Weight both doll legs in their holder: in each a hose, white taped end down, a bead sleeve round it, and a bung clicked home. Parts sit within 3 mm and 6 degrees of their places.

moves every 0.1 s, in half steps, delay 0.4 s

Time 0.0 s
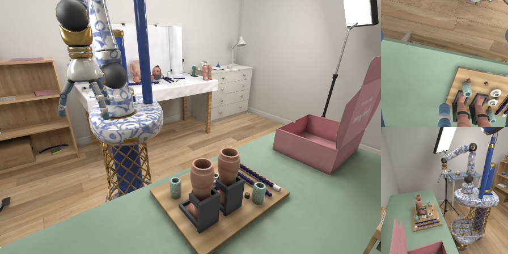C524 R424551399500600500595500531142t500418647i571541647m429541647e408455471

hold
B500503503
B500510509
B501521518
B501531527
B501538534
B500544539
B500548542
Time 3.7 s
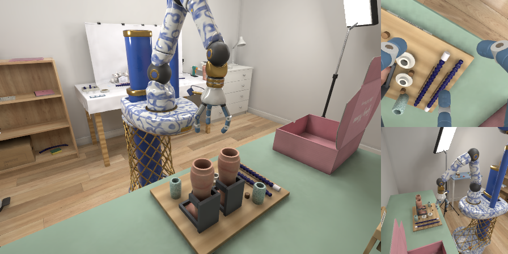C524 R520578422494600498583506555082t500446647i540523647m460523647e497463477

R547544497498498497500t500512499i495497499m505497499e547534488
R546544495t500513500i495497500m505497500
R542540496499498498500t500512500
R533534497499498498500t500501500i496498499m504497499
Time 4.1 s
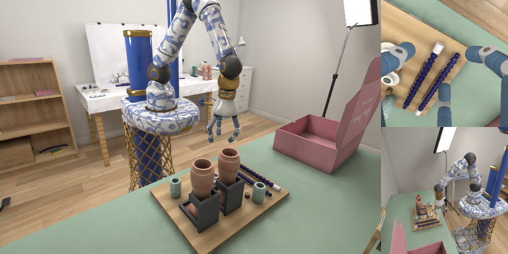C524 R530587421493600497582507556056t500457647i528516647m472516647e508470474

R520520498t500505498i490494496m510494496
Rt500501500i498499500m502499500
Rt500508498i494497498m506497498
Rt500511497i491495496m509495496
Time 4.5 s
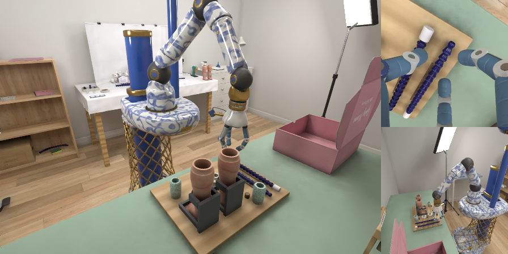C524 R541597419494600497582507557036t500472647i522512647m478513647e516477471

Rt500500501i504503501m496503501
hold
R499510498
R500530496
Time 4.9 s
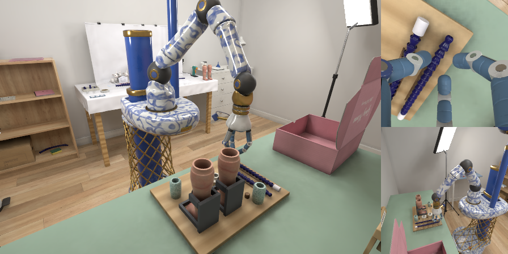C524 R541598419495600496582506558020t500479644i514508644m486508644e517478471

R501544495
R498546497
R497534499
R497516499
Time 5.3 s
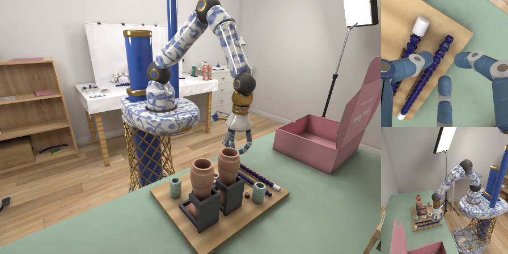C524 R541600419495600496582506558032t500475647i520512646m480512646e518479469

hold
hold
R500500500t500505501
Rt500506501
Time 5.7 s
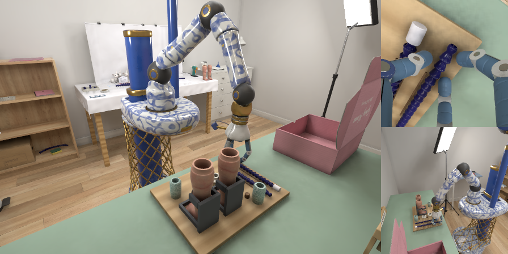C524 R541608418495600497581506558033t500475647i521513646m479513646e520483466

Rt500507500
Rt500509498
Rt500510498
Rt500509498
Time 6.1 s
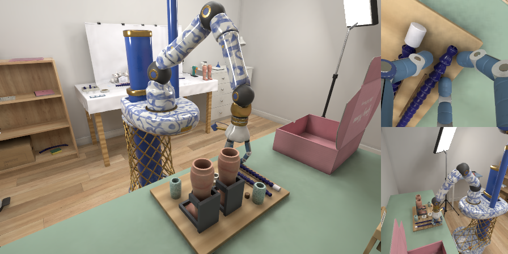C524 R541608418495600496581506558031t500479648i521513646m479513646e520483466

Rt500508498
Rt500508498i501499500m499499500
Rt500508498i501498500
Rt500509497
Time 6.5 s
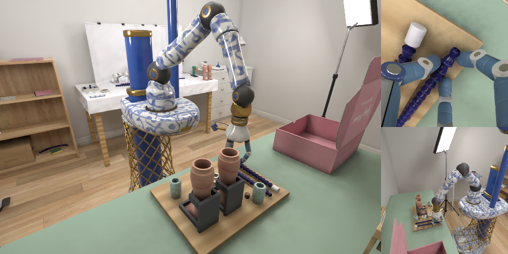C524 R541608418495600496581506558026t500487647i521514646m479513646e520483466

Rm500499500
hold
R503496501
R503476501
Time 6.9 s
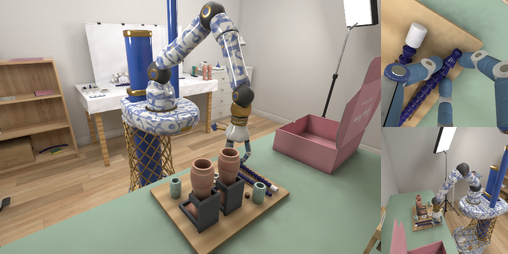C524 R541608418495600496582506557026t500489647i521515646m478514646e520483466

R501452502501502497500
R500430504507512491500e465460519
R502418508511524487500
R502414508513530483500
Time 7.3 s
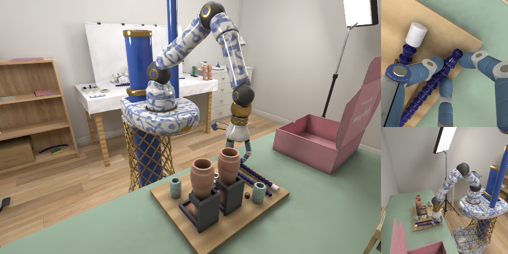C524 R541606418495600496581506558026t500491647i521516647m479516647e520482467

R500416507513530483500
R499420505516530484500
R499422503516528484500
R497426499516528484500
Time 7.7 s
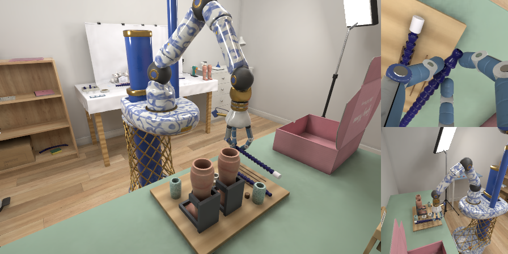C524 R542587420506600504590493542026t500491647i521516647m479517647e510472471

R495428499517528482500
R493430497518528480500
R492434495516526481500
R490438492516526481500
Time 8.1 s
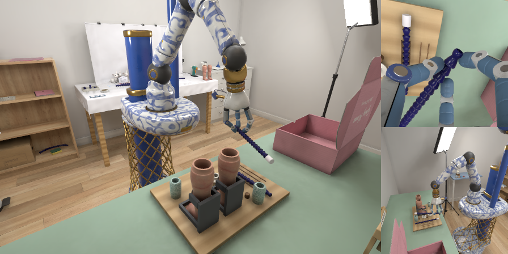C524 R542571421520597512595478520026t500491647i521516647m479517647e498465473

R489440490518526480500
R487444487518526480500
R486446485518526480500
R486448485518526480500
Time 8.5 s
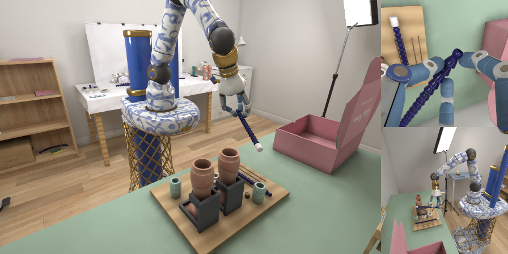C524 R541558421535592517593464500026t500491647i521516647m479517647e488461474

R485450483518524480500
R483454480520524479500
R482458478520526479500
R481460476518526480500
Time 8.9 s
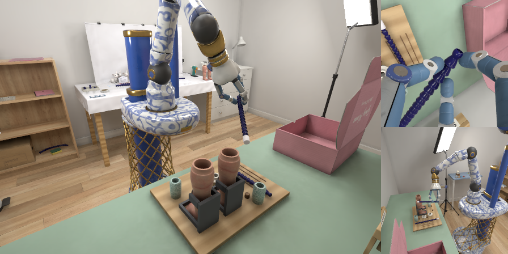C524 R538546418552583520585452476026t500491647i521516647m479517647e482459474

R480460475518524480500
R481462472518524480500e497500495
R481466472517526478500e499502494
R480468470517526478500
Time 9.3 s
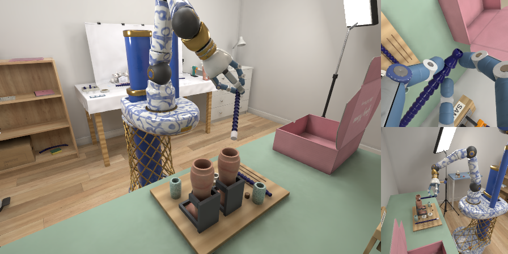C524 R534535413570569519568445452026t500491647i521516647m479517647e478459474

R479468468518526480500
R479470466516526481500
R479472466515526479500
R476472463517526478500
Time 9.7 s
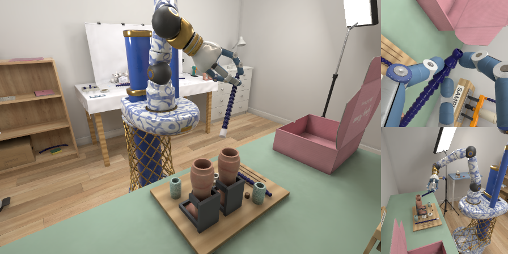C524 R531528407581556514550443435026t500491647i521516647m479517647e477459472

R476474461517526478500
R476476461515528479500
R475478459516528481500
R474478457516526481500
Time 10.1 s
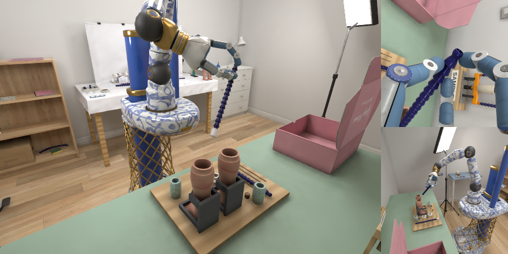C524 R526521399591542503528446420026t500491647i521516647m479517647e476459470

R475480454515526479500
R475482454515528479500
R472486454517528478500
R471488452517526478500
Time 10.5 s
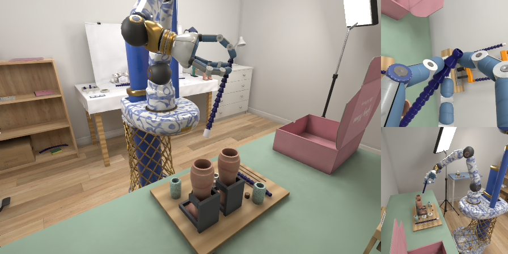C524 R521515390595529489503455411026t500491647i521516647m479517647e475460467

R469490449517526478500
R466494448517526478500
R464496447517524478500
R462502448517524478500
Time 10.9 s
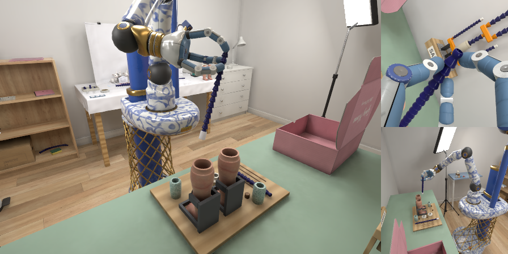C524 R515511378595514471476470408026t500491647i521516647m479517647e475461464

R461508451517522478500
R465510461514518480500
R473510470510514485500
R484506484505508492500
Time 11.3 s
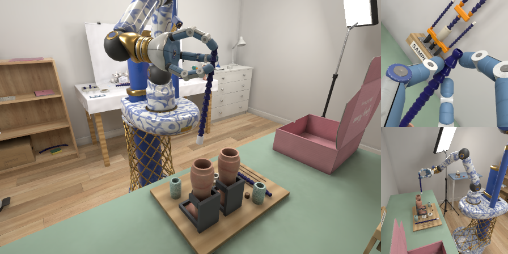C524 R508511367590505458459485410026t500491647i521516647m479517647e475464458

hold
hold
hold
hold
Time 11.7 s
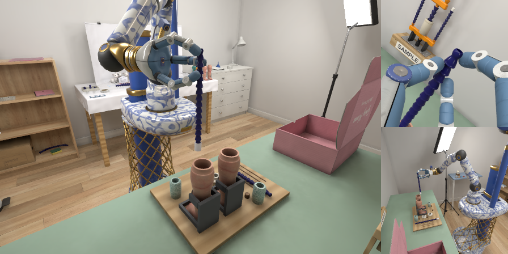C524 R501512360586499449449498414026t500491647i521516647m479517647e475466453

R510504482
R516510465e518520473
R514532466
R508554479
R504566491
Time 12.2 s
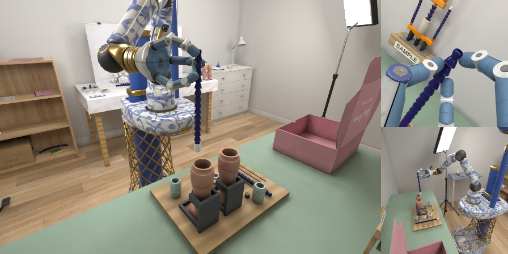C524 R502513359586499449449497414026t500491647i521516647m479517647e475467452

R502570499
R500572500
R498570501
R500560500
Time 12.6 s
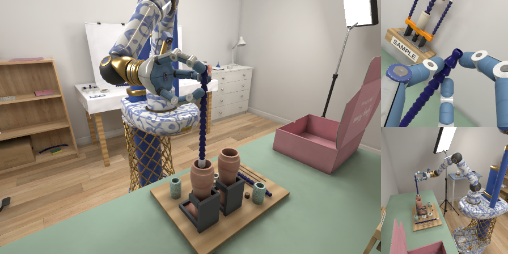C524 R505525354586499449449497414026t500491647i521516647m479517647e478473443

R501546502
R498524501
hold
R500500500
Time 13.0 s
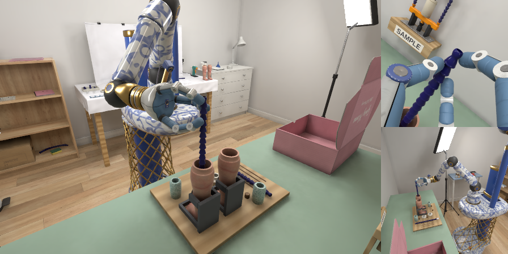C524 R505538354586499449449497414026t500491647i521516647m479517647e479481435

hold
R500502500
R500516500e509510492
R503530501
R504538500
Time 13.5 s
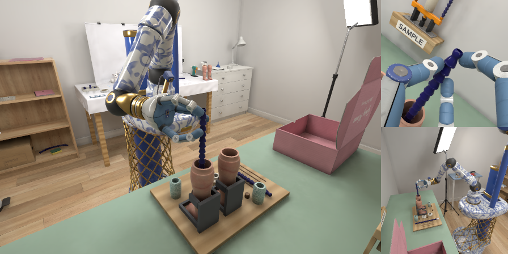C524 R505541354586499449449497414026t500491647i521516647m479517647e480483434

R500540500
R497540499
R500538500
R501536502
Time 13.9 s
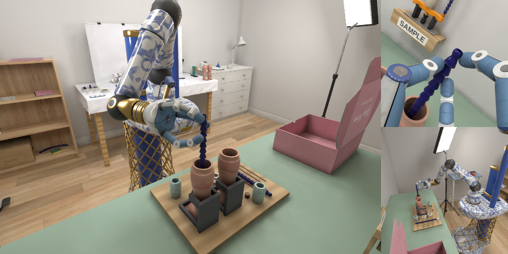C524 R505546354586499449449497414026t500491647i521516647m479517647e481486431

R501532502
R500520500501502502500
hold
hold
